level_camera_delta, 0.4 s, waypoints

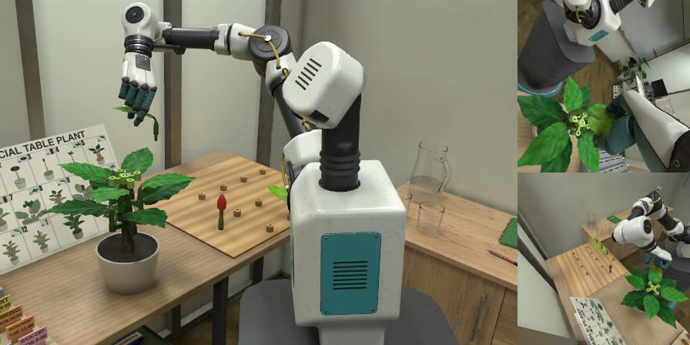R -255 409 1211, -28 95 -14, 44 0 -90, 22, tips 15 20 124, 15 69 125, 6 45 64, -10 42 57, -22 41 52. Base. Camera 823, 2 40 92, 100 -6 0

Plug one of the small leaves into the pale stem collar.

R500500500500500500485t500506499i501494499m500500500r500500500l501499501 B511494595
